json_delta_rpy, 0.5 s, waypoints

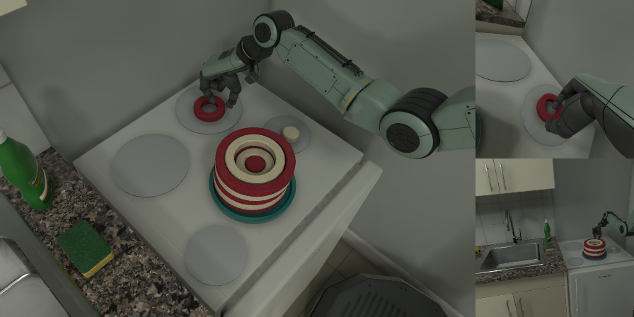R 779 -60 914, -5 -1 -100, 97 24 -5, 15, tips 19 32 149, 21 80 150, 8 52 90, -13 48 79. Base. Camera 358 485 1614, 32 -49 -81, -81 -59 3

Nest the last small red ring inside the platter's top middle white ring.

{"arm": {"position": {"x": 4.0, "y": -1.9, "z": -6.2}, "rotation": {"roll": 0.1, "pitch": -0.6, "yaw": -0.5}, "thumb": {"thumb_x": 0.2, "thumb_y": 0.1, "thumb_z": 0.0}, "index": {"index_x": -0.1, "index_y": 0.3, "index_z": -0.1}, "middle": {"middle_x": -0.1, "middle_y": 0.1, "middle_z": 0.2}, "ring": {"ring_x": 0.0, "ring_y": 0.0, "ring_z": -0.8}}}
